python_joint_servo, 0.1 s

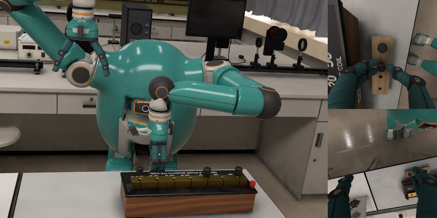R joints 23 136 51 116 -34 97 150, 308 -209 293, 0 0 -100, 0 100 0, 126, tips 0 -75 146, 12 74 147, -12 74 147. L joints 114 46 -68 110 -86 95 -80, 436 27 53, -1 1 -100, -98 -18 1, 20, tips 0 19 145, 12 -18 147, -12 -19 147. Torso joints 348. Base. Camera 1522 -33 603, -94 6 -32, 3 100 9
right.servo_j([0.400, 2.368, 0.887, 2.020, -0.596, 1.701, 2.620])
right.gripper.move(0.126)
right.move_thumb(0.000, -0.075, 0.146)
right.move_index(0.012, 0.074, 0.147)
right.move_middle(-0.012, 0.074, 0.147)
left.servo_j([1.992, 0.804, -1.184, 1.927, -1.503, 1.665, -1.397])
left.gripper.move(0.020)
left.move_thumb(0.000, 0.019, 0.145)
left.move_index(0.012, -0.018, 0.147)
left.move_middle(-0.012, -0.019, 0.147)
torso.move(0.348)
base.move(0.000, 0.000, 0.000)

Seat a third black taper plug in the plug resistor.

left.servo_j([1.986, 0.803, -1.187, 1.928, -1.511, 1.660, -1.397])
left.gripper.move(0.011)
left.move_thumb(0.000, 0.014, 0.144)
left.move_index(0.012, -0.014, 0.146)
left.move_middle(-0.012, -0.015, 0.145)
